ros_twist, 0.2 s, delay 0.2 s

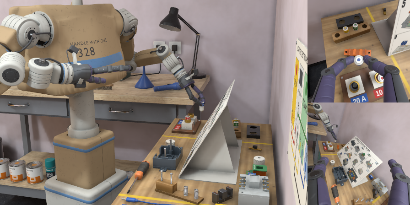R 296 -170 365, 37 92 -14, 87 -29 39, 126, tips 0 -74 146, 0 74 147. L 307 474 127, 67 0 -75, 0 -100 0, 16, tips 0 17 146, 0 -16 146. Base. Camera 1001 -1089 578, -50 83 -26, 86 52 -2

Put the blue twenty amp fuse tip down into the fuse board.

right_twist: {linear: {x: 0.000, y: 0.000, z: 0.000}, angular: {x: 0.00, y: 0.00, z: 0.00}}
right_gripper: {position: 0.126}
right_thumb: {thumb_x: 0.000, thumb_y: 0.000, thumb_z: 0.000}
right_index: {index_x: 0.000, index_y: 0.000, index_z: 0.000}
left_twist: {linear: {x: -0.041, y: 0.008, z: 0.008}, angular: {x: 0.00, y: -0.01, z: 0.22}}
left_gripper: {position: 0.001}
left_thumb: {thumb_x: 0.000, thumb_y: 0.000, thumb_z: 0.000}
left_index: {index_x: 0.000, index_y: 0.000, index_z: 0.000}
cmd_vel: {linear: {x: 0.000, y: 0.000}, angular: {z: 0.00}}
